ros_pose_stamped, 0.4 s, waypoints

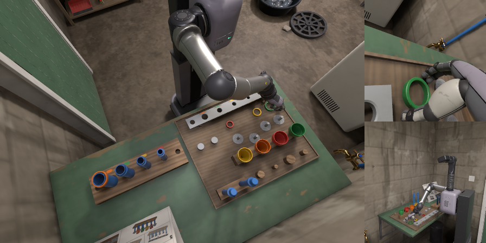R 418 123 23, -1 1 -100, 78 63 0, 61, tips 13 2 105, 20 76 105, 5 77 105, -8 34 55. Base. Camera 570 -426 869, -33 15 -93, 49 87 -3
pose: {position: {x: 0.4177, y: 0.1233, z: 0.0230}, orientation: {x: -0.430, y: -0.903, z: -0.002, w: 0.005}}
gripper: {position: 0.0614}
thumb: {thumb_x: 0.0128, thumb_y: 0.0025, thumb_z: 0.1048}
index: {index_x: 0.0202, index_y: 0.0763, index_z: 0.1053}
middle: {middle_x: 0.0052, middle_y: 0.0766, middle_z: 0.1050}
ring: {ring_x: -0.0082, ring_y: 0.0340, ring_z: 0.0550}
base: {forward: 0.0000, left: 0.0000, turn_left: 0.000}

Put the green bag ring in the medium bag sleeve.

pose: {position: {x: 0.4167, y: 0.1228, z: 0.0223}, orientation: {x: -0.430, y: -0.903, z: -0.001, w: 0.004}}
gripper: {position: 0.0580}
thumb: {thumb_x: 0.0128, thumb_y: 0.0044, thumb_z: 0.1048}
index: {index_x: 0.0202, index_y: 0.0723, index_z: 0.1053}
middle: {middle_x: 0.0053, middle_y: 0.0727, middle_z: 0.1049}
ring: {ring_x: -0.0082, ring_y: 0.0340, ring_z: 0.0547}
base: {forward: 0.0001, left: 0.0001, turn_left: 0.000}
